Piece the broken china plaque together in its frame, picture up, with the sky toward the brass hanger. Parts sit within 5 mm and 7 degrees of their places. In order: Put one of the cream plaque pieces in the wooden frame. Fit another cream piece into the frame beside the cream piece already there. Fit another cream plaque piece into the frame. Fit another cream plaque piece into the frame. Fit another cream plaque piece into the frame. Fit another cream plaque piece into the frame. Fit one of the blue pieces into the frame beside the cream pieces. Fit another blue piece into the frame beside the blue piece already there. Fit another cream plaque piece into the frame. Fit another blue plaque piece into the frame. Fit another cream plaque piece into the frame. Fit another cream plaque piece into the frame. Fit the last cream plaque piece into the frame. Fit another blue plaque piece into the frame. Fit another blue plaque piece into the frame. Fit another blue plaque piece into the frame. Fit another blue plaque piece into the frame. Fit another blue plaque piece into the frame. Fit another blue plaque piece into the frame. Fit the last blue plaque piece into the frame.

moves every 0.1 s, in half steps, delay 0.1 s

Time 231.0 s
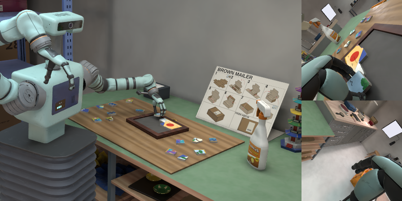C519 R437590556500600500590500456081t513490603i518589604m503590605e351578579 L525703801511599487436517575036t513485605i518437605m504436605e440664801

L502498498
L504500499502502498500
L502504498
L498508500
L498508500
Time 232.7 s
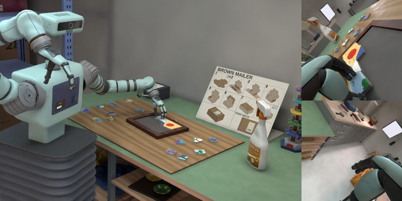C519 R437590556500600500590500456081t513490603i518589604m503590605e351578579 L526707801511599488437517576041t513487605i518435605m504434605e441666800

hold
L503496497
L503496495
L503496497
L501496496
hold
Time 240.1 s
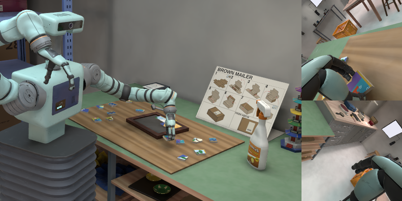C519 R437590556500600500590500456081t513490603i518589604m503590605e351578579 L536701719500600500469500595037t513486604i518436605m504437605e474667785

L494494529500464500500e467502522
L496494530500462500500
L496494530500462500500
L494494529500464500500
L494494529500464500500
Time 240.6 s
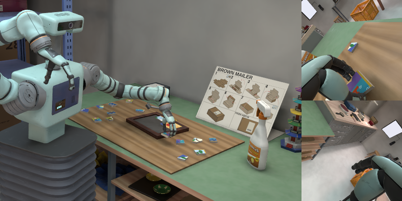C519 R437590556500600500590500456081t513490603i518589604m503590605e351578579 L535700727500600500440500580037t513486604i518436605m504437605e467667790

L494496529500464498500
L494494529500464498500e473506511
L494494529500462500500
L496496530500462500500
L496496530500464498500
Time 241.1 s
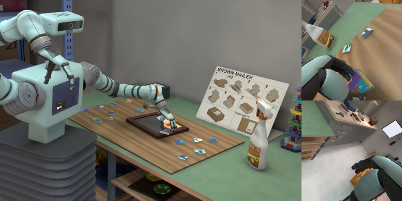C519 R437590556500600500590500456081t513490603i518589604m503590605e351578579 L534700736500600500414500551037t513486604i518436605m504437605e458667795

L494496527498464498500
L494496529499464496500t500489499
L492498529499464494500e472520496
L492498529500462492500
L494498529500464492500
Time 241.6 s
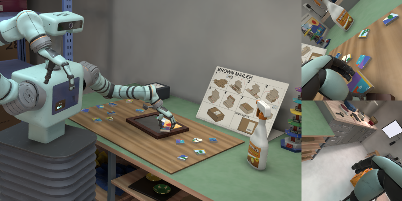C519 R437590556500600500590500456081t513490603i518589604m503590605e351578579 L533700744505600499402505518037t512486605i518436605m504437605e451671795

L494498527500464492500
L494498527500464492500
L494498527500464492500
L494500527502464492500
L494502527504464493500
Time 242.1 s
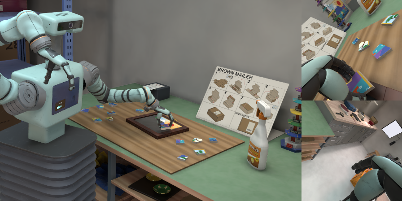C519 R437590556500600500590500456081t513490603i518589604m503590605e351578579 L532700751512599501402512486037t512486605i518436605m504437605e446676792

L494502527503464495500
L495502525501466496500
L495504522500470498500
L497508516502480498500
L498508510502488500500
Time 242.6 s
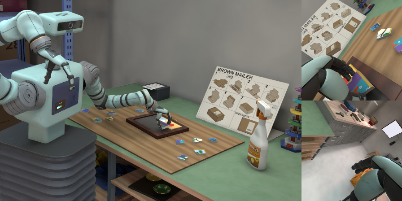C519 R437590556500600500590500456081t513490603i518589604m503590605e351578579 L531702758515599507411516457037t512486605i518436605m504437605e444683786

L499502506500494500500
hold
hold
hold
L500500500502496500500
L502502500502494500500
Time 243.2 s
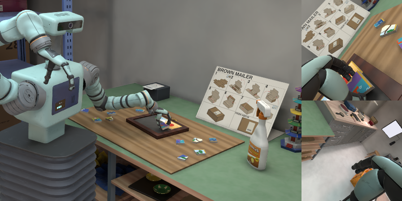C519 R437590556500600500590500456081t513490603i518589604m503590605e351578579 L531703759515599508413517454037t512486605i518436605m504437605e445685784

L502504500
L500508500
L498510500
L500508502
L502506502
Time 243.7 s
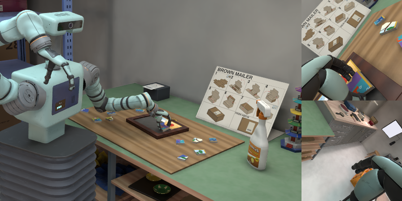C519 R437590556500600500590500456081t513490603i518589604m503590605e351578579 L531706759514599509414517452037t512486605i518436605m504437605e444686784

L502502502
L503500503
L503498503t500492498i500505499m500503499
Lt500497500i500502500m500501500
Lt500501500i500499500m500499500
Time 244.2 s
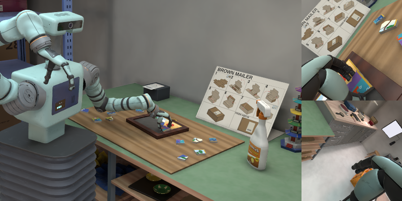C519 R437590556500600500590500456081t513490603i518589604m503590605e351578579 L532707759514599509414517452037t512486605i518436605m504437605e445685784

Lt500501500i500498500m500498500
Lt500501500i500498500m500498500
Lt500502500i500497500m500497500
Li500498500m500497500
Li500499500
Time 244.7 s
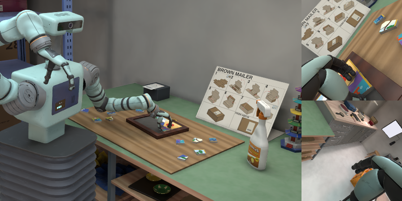C519 R437590556500600500590500456081t513490603i518589604m503590605e351578579 L532707759514599509414517452044t512489605i518432605m504433605e445685784

hold
L502496502
L505496503
hold
hold
hold
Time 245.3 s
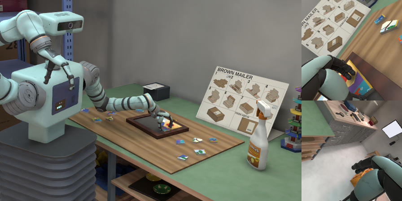C519 R437590556500600500590500456081t513490603i518589604m503590605e351578579 L533706760514599509414517452045t512489605i518432605m504432605e446685784

L496490501
L496484501
L496480501
L493476505500498500500t501502500i500498500m500497500
L484480519500492500500t501508500i500492500m500492500
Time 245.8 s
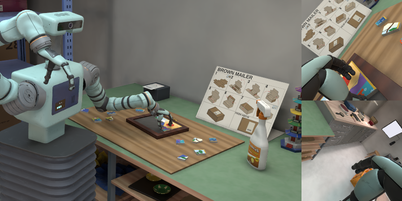C519 R437590556500600500590500456081t513490603i518589604m503590605e351578579 L532703760514599509414517452045t512489605i518432605m504432605e446685784

L473484533498488500500e477496511
L459488551498482502500i500495500e460494516
L445490566500476502500e448496512
L439490575499472504500
L436492578497470505500
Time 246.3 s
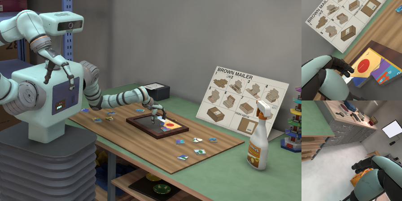C519 R437590556500600500590500456081t513490603i518589604m503590605e351578579 L520700775511599509425515436060t513497605i518425605m503425605e434684787

L434494580495470505500
L435496582494468507500e446492505
L435496582492466507500e452490504
L435496582492466507500
L435496582492466507500
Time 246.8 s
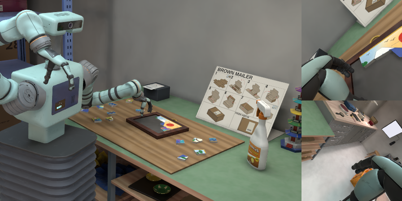C519 R437590556500600500590500456081t513490603i518589604m503590605e351578579 L502699797504600505447506415060t513497605i518425605m503425605e419683787

L436498580493464505500
L436498578495464503500
L439500577495464503500
L440500573498462502500e475490501
L442500570502462502500
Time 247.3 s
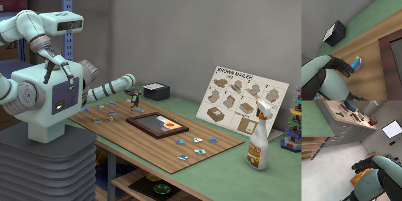C519 R437590556500600500590500456081t513490603i518589604m503590605e351578579 L485699819500600499479499402060t513497605i518425605m503425605e411681786

L445500566502464500500
L447500564500464500500
L450500561500464500500
L455500558502464500500
L455502556502464502500
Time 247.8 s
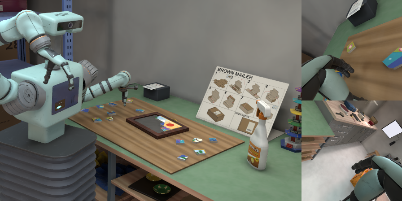C519 R437590556500600500590499456081t513490603i518589604m503590605e351578579 L471699837501600499514499401060t513497605i518425605m503425605e409680787

L458502552502464502500
L461502549502464500500e512496509
L463502547502464500500e514494511
L464502544502464500500e520496510
L467504540500464500500e525498509
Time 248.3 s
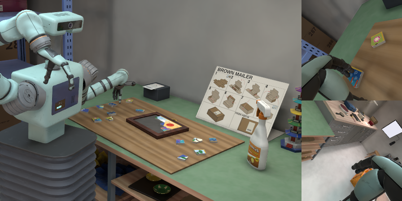C519 R437590556500600500590499456081t513490603i518589604m503590605e351578579 L460701851500600500547499412060t513497605i518425605m503425605e412679789

L470504537500464500500e527498510
L473504533502464502500e529498510
L478506528502468502500
L481508523502472500500
L488508516502480500500
